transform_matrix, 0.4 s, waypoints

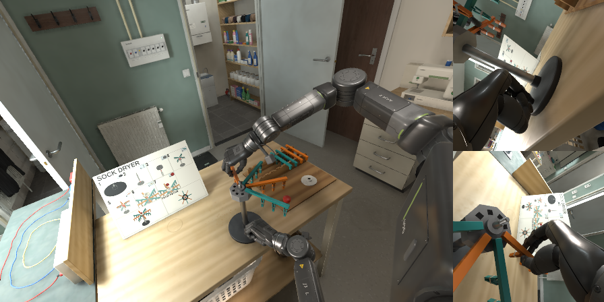R 564 -126 234, 28 -14 -95, 67 74 9, 7, tips 15 36 124, 23 58 125, 6 58 125, -10 43 56, -22 42 51. L 459 -29 20, 63 23 -74, -75 41 -52, 0, tips 21 -44 80, 17 -51 125, 6 -43 75, -10 -40 66, -22 -38 60. Base. Camera 168 351 758, 55 -62 -56, -81 -57 -15
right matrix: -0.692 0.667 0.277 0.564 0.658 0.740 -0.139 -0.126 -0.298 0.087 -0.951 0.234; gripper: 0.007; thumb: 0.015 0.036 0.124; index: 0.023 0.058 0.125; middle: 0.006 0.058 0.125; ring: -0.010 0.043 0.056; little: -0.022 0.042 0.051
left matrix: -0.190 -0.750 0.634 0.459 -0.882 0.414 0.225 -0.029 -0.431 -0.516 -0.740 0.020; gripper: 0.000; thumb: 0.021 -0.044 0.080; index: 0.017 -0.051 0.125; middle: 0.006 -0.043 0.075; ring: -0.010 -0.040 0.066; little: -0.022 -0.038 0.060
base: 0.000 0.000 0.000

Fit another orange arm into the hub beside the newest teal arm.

right matrix: -0.611 0.750 0.254 0.552 0.733 0.657 -0.176 -0.137 -0.299 0.079 -0.951 0.234; gripper: 0.006; index: 0.023 0.059 0.125; little: -0.021 0.042 0.051
left matrix: -0.192 -0.758 0.623 0.458 -0.886 0.408 0.223 -0.027 -0.423 -0.509 -0.750 0.012; thumb: 0.020 -0.044 0.080; index: 0.018 -0.047 0.123; middle: 0.006 -0.043 0.076
